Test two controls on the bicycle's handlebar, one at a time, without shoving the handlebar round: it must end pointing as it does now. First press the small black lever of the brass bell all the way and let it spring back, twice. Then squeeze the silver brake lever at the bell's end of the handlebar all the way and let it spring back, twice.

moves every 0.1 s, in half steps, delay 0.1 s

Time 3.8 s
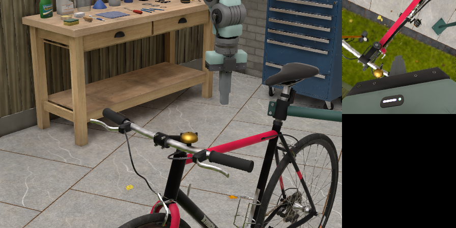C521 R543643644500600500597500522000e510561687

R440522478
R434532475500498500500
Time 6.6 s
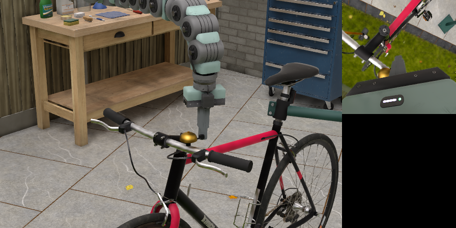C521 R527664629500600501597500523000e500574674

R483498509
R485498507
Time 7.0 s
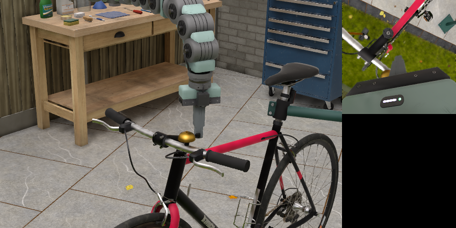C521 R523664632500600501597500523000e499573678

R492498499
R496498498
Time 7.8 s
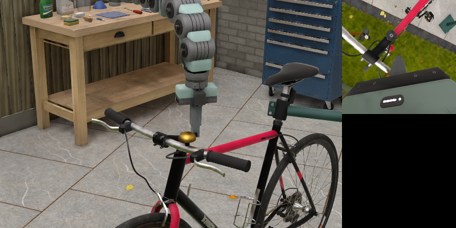C521 R522665633500600500597500523000e499572680

R502500500
R500500500
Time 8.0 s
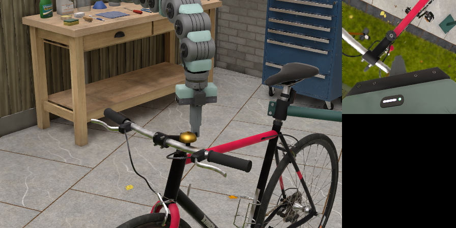C521 R522665633500600500597500523000e499573680

R500500500
hold
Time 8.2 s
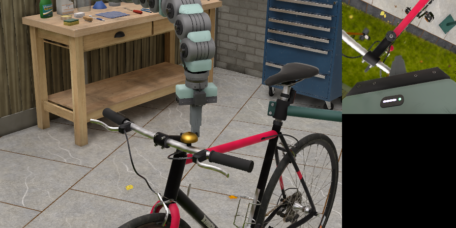C521 R522665634500600500597500523000e499572680

hold
R500500502
R500498500
R500498496
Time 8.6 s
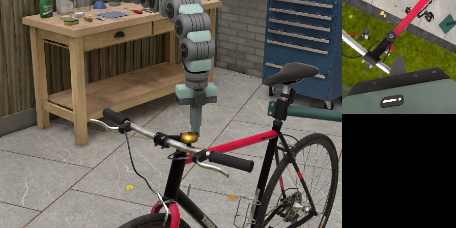C521 R522665634500600500597500523000e499572680

R500498494
R501498492
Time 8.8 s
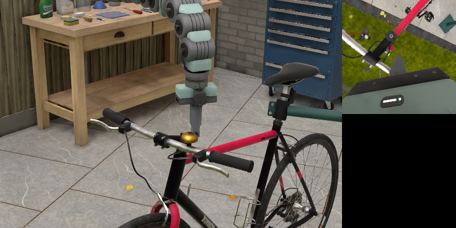C521 R522665634500600500597500523000e499572680

R503498490
R507498487
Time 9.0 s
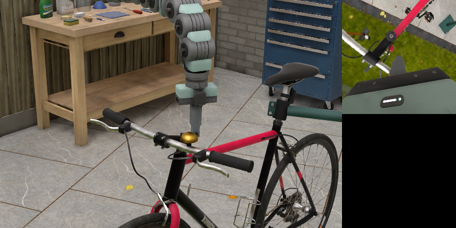C521 R522665633500600501597500523000e499573679

R511496483
R513496481
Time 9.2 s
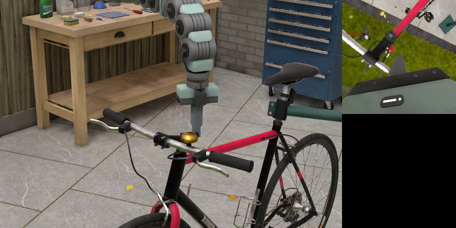C521 R523664633500600501597500523000e499573678

R516496479
R518498477
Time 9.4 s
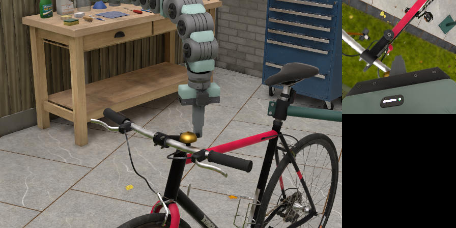C521 R524664632500600501597500523000e500573677

R518498477
R514496477
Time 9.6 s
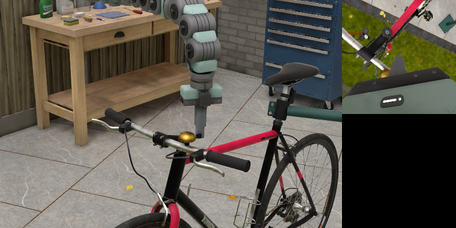C521 R526664630499600501597500523000e500574674

R510496479
R508494477
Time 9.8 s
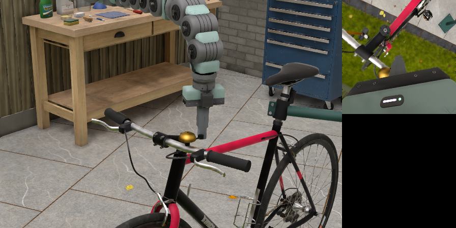C521 R527664629499600502597501523000e500575673

hold
hold
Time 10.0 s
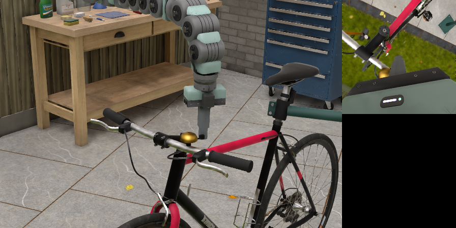C521 R527664629499600502597501524000e500575673

R501494484
R499496490
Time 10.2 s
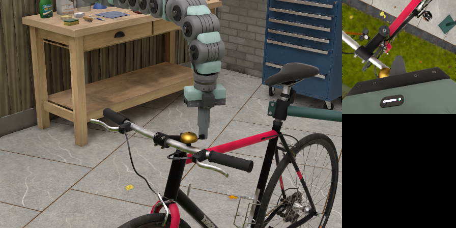C521 R527664629499600502597501523000e500575673

R494496498
R486498505
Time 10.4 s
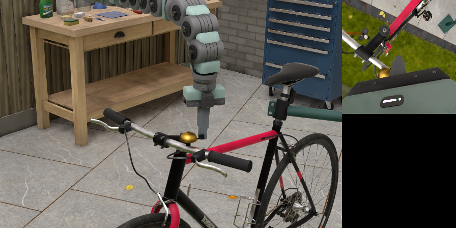C521 R527664629500600501597500523000e500574674

R485498509
R485500507
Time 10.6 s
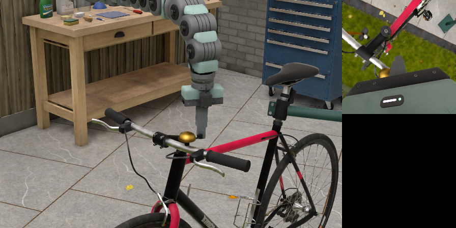C521 R525664631500600501597500523000e500573677

R486500503
R488500501
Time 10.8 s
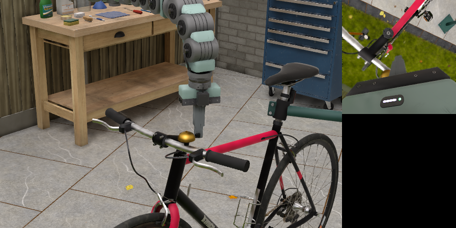C521 R523664632500600501597500523000e499573678

R492500499
R496500498
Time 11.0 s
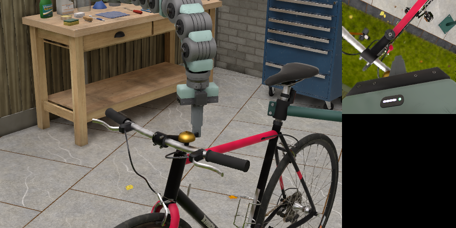C521 R522664633500600501597500523000e499573679

hold
R500500498
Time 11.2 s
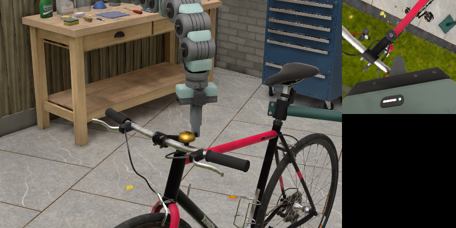C521 R522664633500600501597500523000e499573679

hold
R500502498
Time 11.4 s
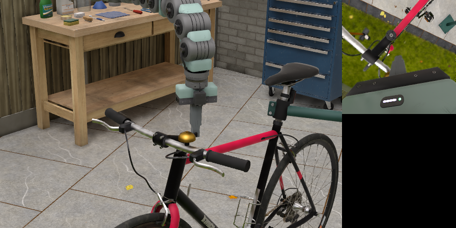C521 R522664633500600501597500523000e499573680

hold
R500502498
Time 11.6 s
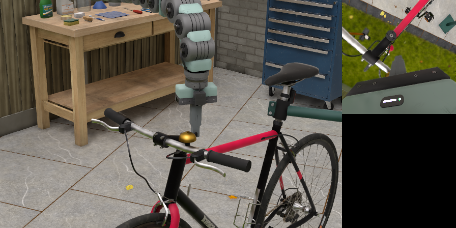C521 R522664633500600501597500523000e499573680

hold
R500500498
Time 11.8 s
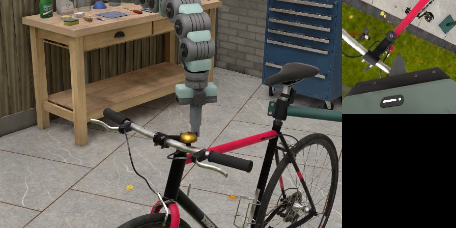C521 R522665634500600500597500523000e499573680

R500500498
R498500500
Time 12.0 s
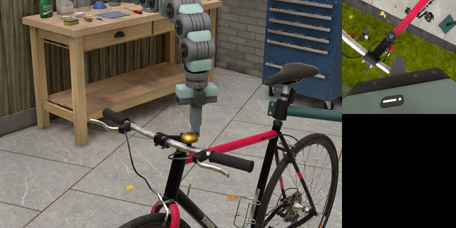C521 R522665634500600500597500523000e499573680

R498500502
R498500504
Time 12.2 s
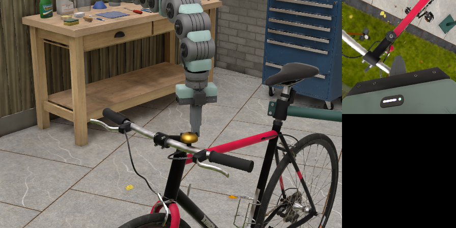C521 R521665634500600500597500523000e499573680

hold
hold
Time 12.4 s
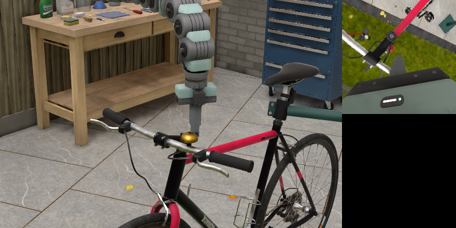C521 R521665634500600500597500523000e499573681

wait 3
R500500502
hold
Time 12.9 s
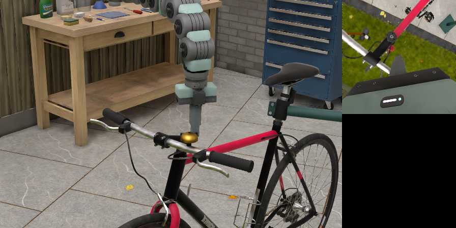C521 R521665634500600500597500523000e499573681

hold
hold
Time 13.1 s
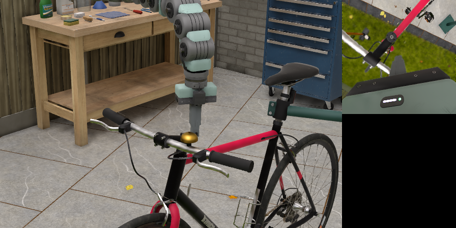C521 R521665634500600500597500523000e499573681

R502474500498492498540
R502446498496482496540
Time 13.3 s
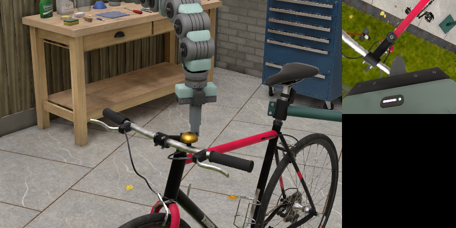C521 R521663634500600500597500525000e499571682

R507422489494464494540
R510416475490446495540
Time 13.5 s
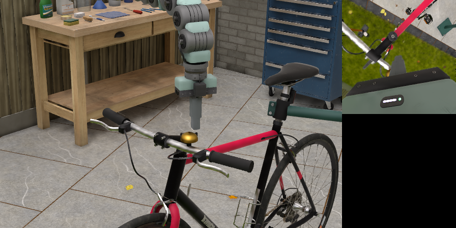C521 R522654634503600497593498537001e498567684

R524442446487434493540
R536480423487430493540
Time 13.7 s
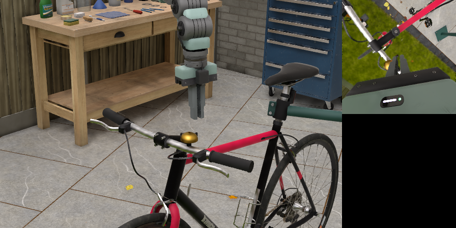C521 R525647629507600494582498558019e497563683

R534506421487434491540e491542438
R528516442489444491540
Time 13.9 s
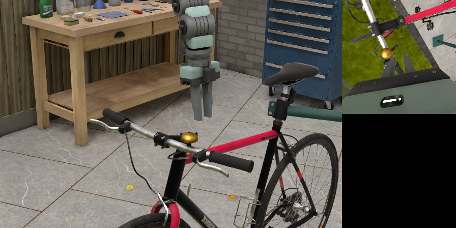C521 R529647620511599492565499576037e497565675

R514518469494466494540
R509504485498486496540
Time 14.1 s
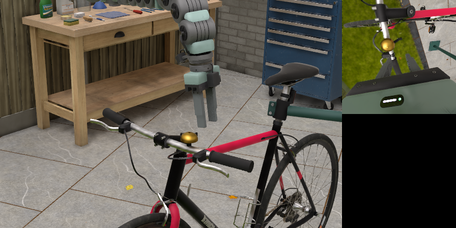C521 R530649616514599491554500584055e495568672

R502504500498498500540
R498502498498500500540
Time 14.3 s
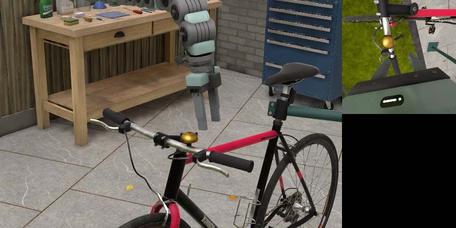C521 R531649616515599491553500585073e496569672

R500502500500500500537
hold
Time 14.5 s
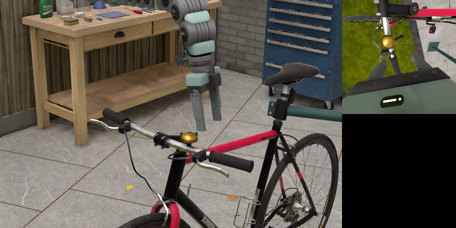C521 R531649616515599491553500585091e495569672

hold
hold
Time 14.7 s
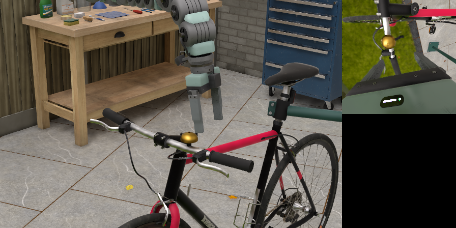C521 R531649616515599491553500585109e496569672

B506498500
B519492500
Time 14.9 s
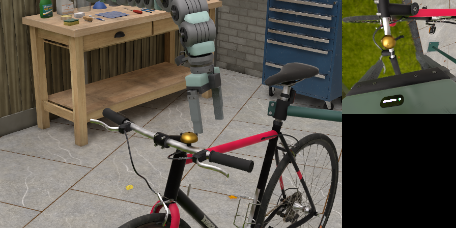C521 R531650616514599491553500585110e496569671

B533486500
B543482500
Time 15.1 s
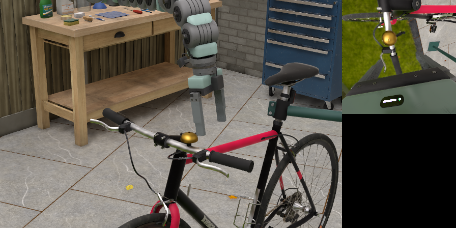C521 R534650609515599491553500585110e499569664

B546481500
B541483500
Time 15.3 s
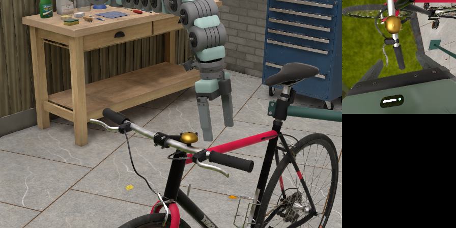C521 R539649598515598491553500585110e504569654

B530488500
B516494500
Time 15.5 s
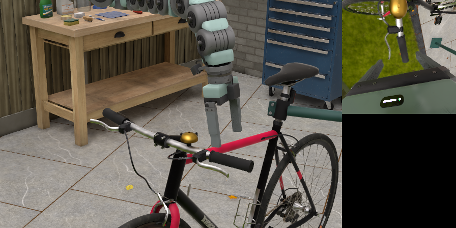C521 R542649591515599491553500585110e507569646

hold
hold
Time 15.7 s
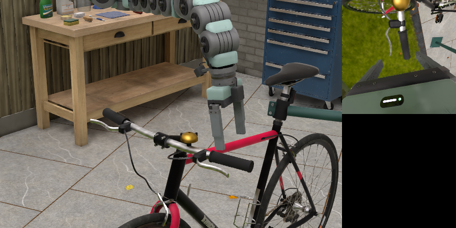C521 R543649589514599491553500585110e508569645

hold
hold
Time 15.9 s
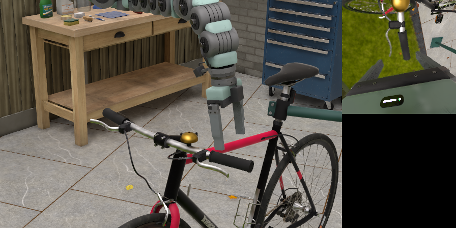C521 R543649590515599491553500585110e508569646

hold
R500502500
R502518500
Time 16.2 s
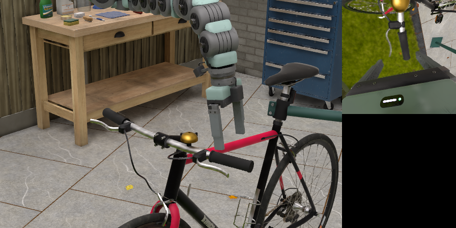C521 R543649590515599491553500585110e508569646

R502538498
R504556496
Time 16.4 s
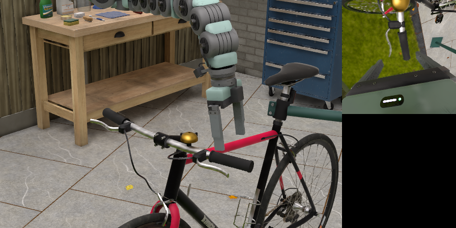C521 R543652590514599491553500585110e508571645

R508566495
R508566495
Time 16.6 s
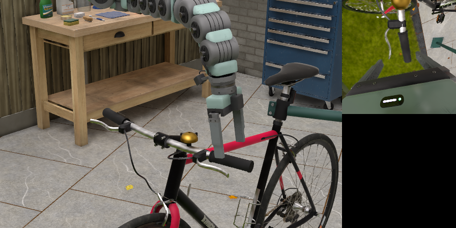C521 R544659590514599491553500585110e508575643

R510562493
R510550495
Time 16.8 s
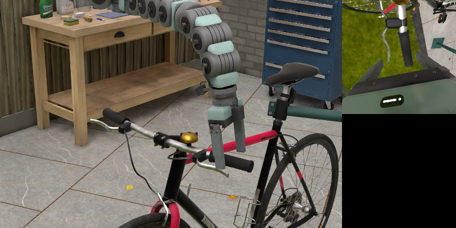C521 R544666589514599491553500585110e508579641

R506536496
R504520498
